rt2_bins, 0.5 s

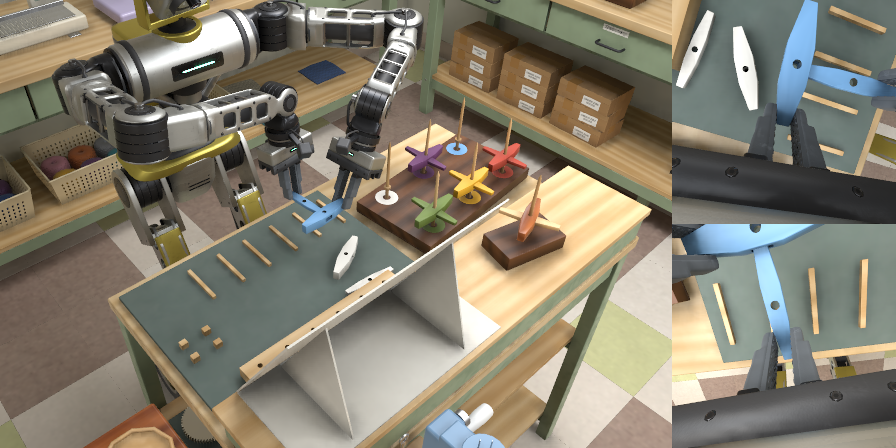R 344 59 109, 14 1 -99, 12 -99 1, 15. L 432 122 106, 7 -41 -91, -99 -15 -1, 16. Base. Camera 1229 -530 964, -58 46 -67, 62 78 0

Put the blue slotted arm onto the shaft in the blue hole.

0 166 133 129 128 128 128 255 128 128 128 128 128 128 254 128 128 128
